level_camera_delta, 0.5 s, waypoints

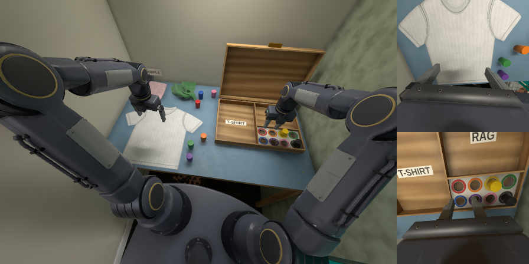R 358 598 420, 0 100 0, 99 0 -14, 42. L -215 532 431, 0 100 0, 96 0 -29, 110. Base. Head 17 57. Camera 706, 0 84 54, 100 0 0

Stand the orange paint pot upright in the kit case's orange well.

R361500491500499501503 L500500500500500500500
